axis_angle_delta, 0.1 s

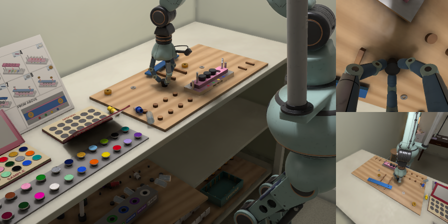R 476 109 42, 0 0 -100, 0 100 0, 24, tips 0 -19 147, 18 10 146, -18 10 146. Base. Camera -527 1275 779, 56 -66 -50, -77 -64 -1

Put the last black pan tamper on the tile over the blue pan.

position: 0.0 0.0 0.0; gripper: 0.8; thumb: 0.0 0.8 -0.4; index: -1.0 -0.6 -0.6; middle: 1.0 -0.7 -0.6
